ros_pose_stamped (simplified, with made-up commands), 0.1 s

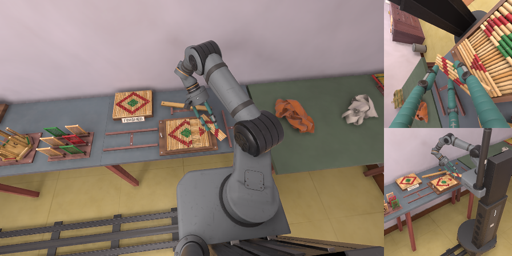R 433 10 95, -61 -40 -68, -20 91 -36, 50. Base. Head -6 61. Camera 5 162 862, 48 -5 -87, -11 -99 0
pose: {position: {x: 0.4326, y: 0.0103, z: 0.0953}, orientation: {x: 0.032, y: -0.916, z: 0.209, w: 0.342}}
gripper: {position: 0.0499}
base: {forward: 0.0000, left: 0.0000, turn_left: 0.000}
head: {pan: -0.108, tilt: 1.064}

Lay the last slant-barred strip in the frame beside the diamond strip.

pose: {position: {x: 0.4333, y: 0.0358, z: 0.0946}, orientation: {x: -0.046, y: -0.915, z: 0.179, w: 0.359}}
gripper: {position: 0.0451}
